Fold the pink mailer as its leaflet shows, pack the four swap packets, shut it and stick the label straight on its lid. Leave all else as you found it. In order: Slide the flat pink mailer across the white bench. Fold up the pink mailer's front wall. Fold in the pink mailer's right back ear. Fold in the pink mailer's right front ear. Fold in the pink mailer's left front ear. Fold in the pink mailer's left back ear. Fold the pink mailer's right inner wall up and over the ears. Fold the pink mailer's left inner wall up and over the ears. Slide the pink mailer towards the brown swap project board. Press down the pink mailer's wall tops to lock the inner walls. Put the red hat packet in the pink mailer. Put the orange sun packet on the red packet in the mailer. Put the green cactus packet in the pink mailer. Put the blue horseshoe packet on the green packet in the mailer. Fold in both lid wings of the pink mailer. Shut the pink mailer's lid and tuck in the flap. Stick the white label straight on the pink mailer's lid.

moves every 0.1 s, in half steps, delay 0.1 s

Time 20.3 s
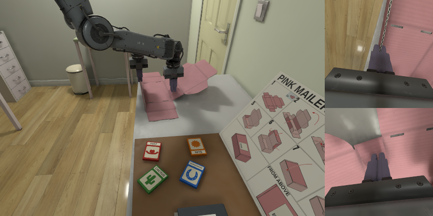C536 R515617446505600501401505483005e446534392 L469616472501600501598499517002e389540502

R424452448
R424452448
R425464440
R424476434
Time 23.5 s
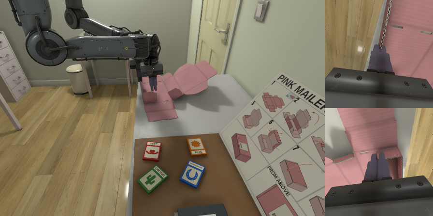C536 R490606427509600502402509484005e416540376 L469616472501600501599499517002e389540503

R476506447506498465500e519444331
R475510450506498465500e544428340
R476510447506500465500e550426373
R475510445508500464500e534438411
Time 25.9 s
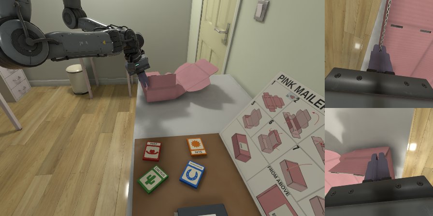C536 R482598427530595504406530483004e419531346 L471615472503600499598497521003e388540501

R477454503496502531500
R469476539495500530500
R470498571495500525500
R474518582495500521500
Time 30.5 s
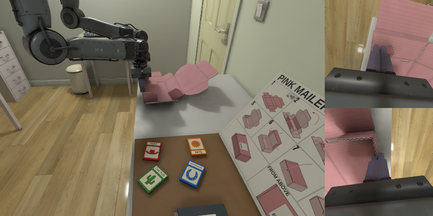C536 R475615442501600500401501484002e414540378 L473616496500600500599500516004e385539501

L539498445
L521498437
L503500433
L479502436
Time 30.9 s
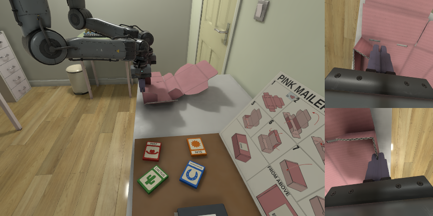C536 R475615442501600500401501484002e414540378 L480616483500600500599500516004e395540500

L470500448
L479500473
hold
hold
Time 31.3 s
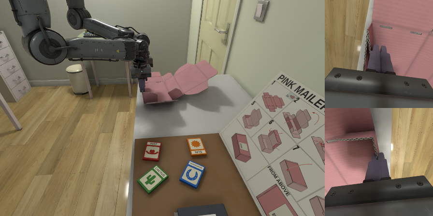C536 R475615442501600500401501483002e414540378 L476616474500600500599500517004e394540500

R498502501
hold
hold
hold
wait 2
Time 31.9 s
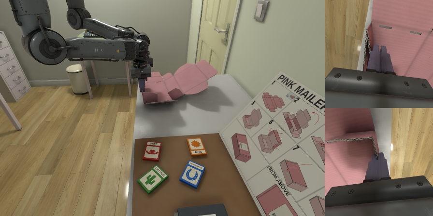C536 R475615442501600500401501483002e414540378 L476616475500600500599500516004e394540499

hold
Le498502517
Le496502527
Le497500524
Le499500519
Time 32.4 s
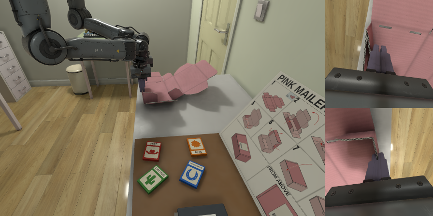C536 R475615442501600500401500483002e414540378 L476616475500600500599500516004e393540503

Le500500518
L515486519
L539466547
L549458567
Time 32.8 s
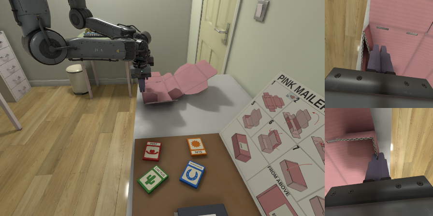C536 R474615442501600500401501483002e414540378 L478614478500600500599500517004e394540506

L546460577
L547478579
L557504576
L565520574
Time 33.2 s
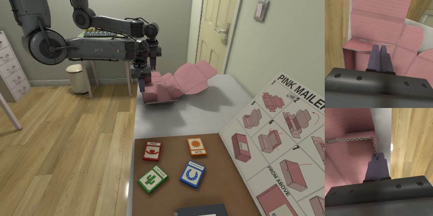C536 R475615442501600500401501483002e414540378 L489607494500600500599500516004e399540506

L568522572
L568522572
L568524572
L570532558501500497500
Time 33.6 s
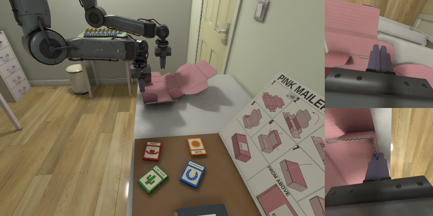C536 R475615442501600500401500483002e414540378 L504613510500600500599500516004e414538507

L572540532502500492500
L558544494502498490500
L535540456
L507518446501500497500
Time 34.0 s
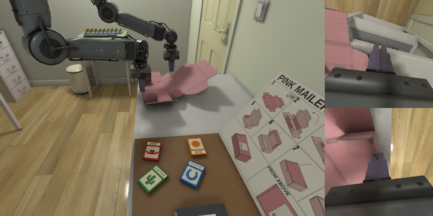C536 R475615442501600500401500483002e414540378 L518621514504600500598496517004e430533510

L482486471
L462470489
L452470491
L442480488
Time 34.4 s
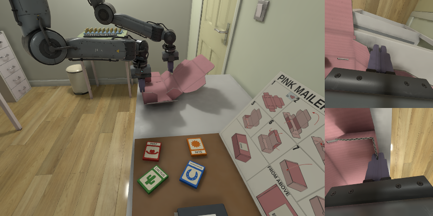C536 R475615442500600500402500482002e414540378 L514618508506600501598494517004e426535508

L431490485
L436496469
L461492448
L488488436
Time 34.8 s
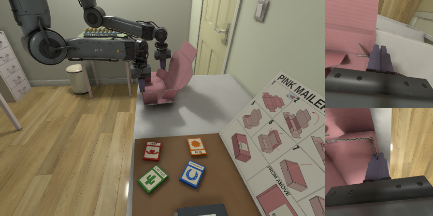C536 R474615442500600500402500483002e414540378 L502614503505600501598495517004e412539507

L508488434
L520496435
L525504437
L529520444
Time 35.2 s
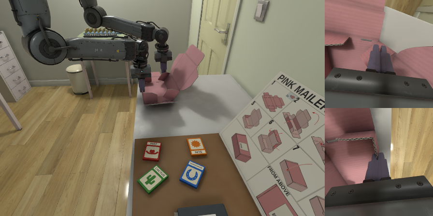C536 R475615442500600500401500484002e413540378 L504613489505600501598495517004e414538505

L533534455
L526530472
hold
L502502499
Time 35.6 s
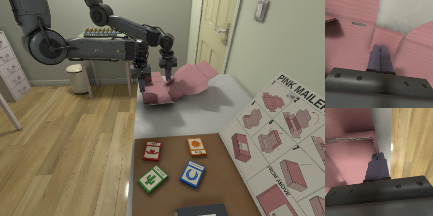C536 R475615442501600500401500483002e414540378 L510619481505600501598495517004e423536500

hold
hold
L488460511
L476422527501500502540
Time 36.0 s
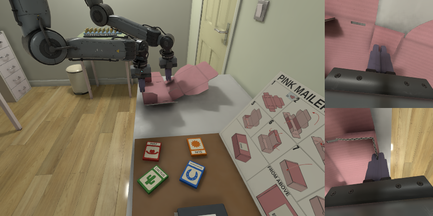C536 R475615442501600500401501483002e414540378 L510618481505600501598495517004e424536500

L474420553498500505540
L479436566498500510540
L487464548499500507540
L495490516499500503540
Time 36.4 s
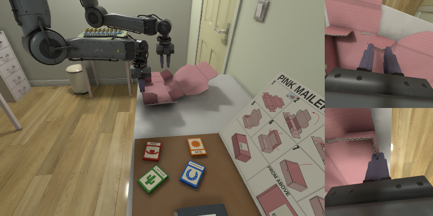C536 R475615442501600500401501483002e414540378 L505602492501600500599499517033e415538504

L497500499501500502537
hold
hold
hold
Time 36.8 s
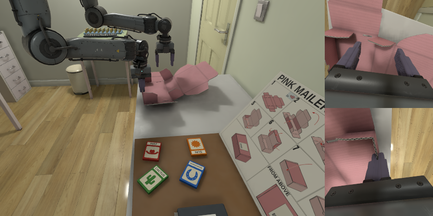C536 R475615442501600500401501483002e414540378 L505601492500600500599500517077e415538504

hold
L500506500
L498538501
L494566501
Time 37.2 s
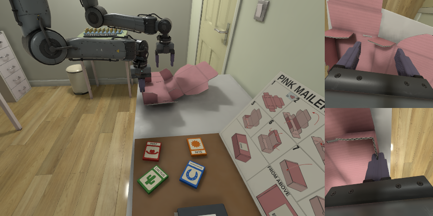C536 R475615442501600500401501483002e414540378 L505603492500600500599500517077e415538504

L478542496
L460500492
L448488492
L446496493
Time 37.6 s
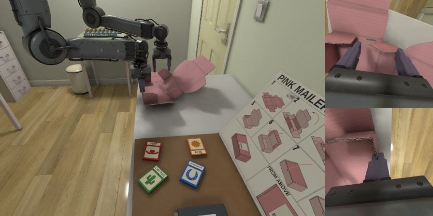C536 R475615442501600499402500483002e414540378 L499609491500600500599499517077e412539505

L446504493
L446512493
L456520494499500503500
L466524496
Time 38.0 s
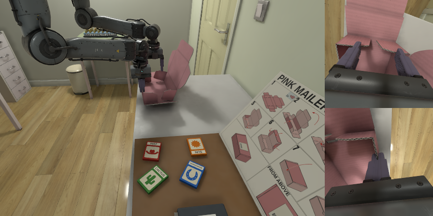C536 R475615442500600500402500483002e414540378 L489609489501600500599499517077e401540506

L481522499
L491516500
hold
hold
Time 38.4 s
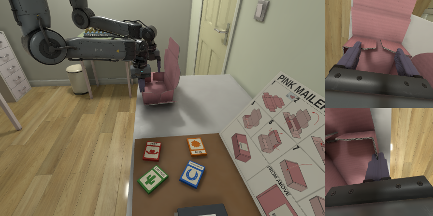C536 R474615442500600500401500483002e413540378 L485610489502600500599498517077e397540507

R501502502500502500516
hold
hold
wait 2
R500500500
